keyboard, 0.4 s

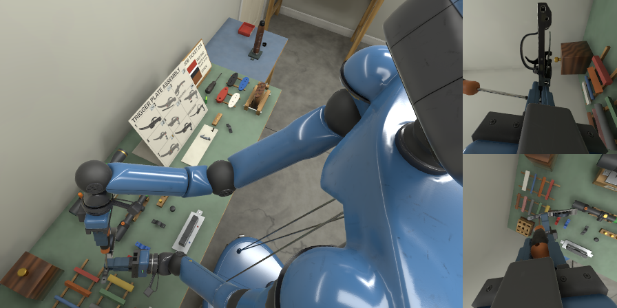R -259 789 221, -8 95 -31, -13 29 95, 33. L -282 980 180, -98 -16 -7, -14 95 -29, 7. Base. Camera 1150, 10 84 54, 99 -12 0

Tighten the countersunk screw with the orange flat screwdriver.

R> d1 r1 s2 i7 q48 j17 x10 L> d2 k1 e3 l1 x7
